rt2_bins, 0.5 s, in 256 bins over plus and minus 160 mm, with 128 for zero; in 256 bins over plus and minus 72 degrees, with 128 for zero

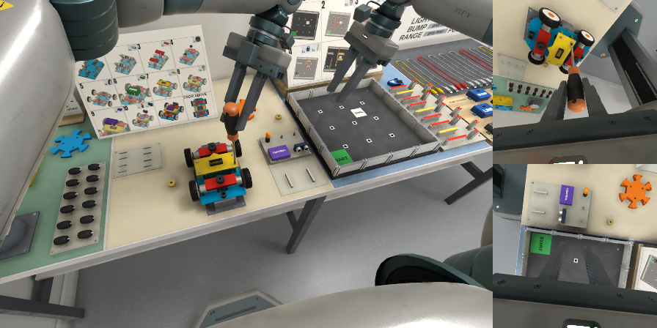R 591 -425 180, 0 30 -95, 100 0 0, 40. L 507 -102 228, -33 46 -82, -80 -60 -2, 33. Base. Camera 126 -24 586, 58 -16 -80, -27 -96 0

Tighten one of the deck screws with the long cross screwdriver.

0 128 128 128 128 128 128 174 126 127 128 128 128 69 254 128 128 128
